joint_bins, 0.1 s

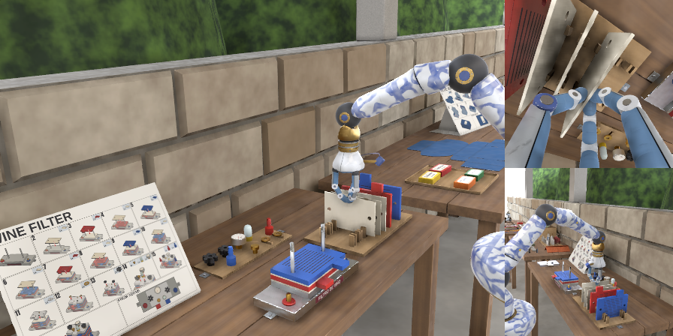R joints -10 35 0 83 0 62 -80, 579 89 129, 0 0 -100, 0 100 0, 0, tips 0 -10 146, 6 4 146, -5 4 146. Torso joints 481. Base. Camera -88 1308 630, 62 -73 -28, -77 -64 -5

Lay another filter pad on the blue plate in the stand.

128 125 128 121 128 138 128 10 128 128 128 128 128 128 128 128 128 128 128 128 128
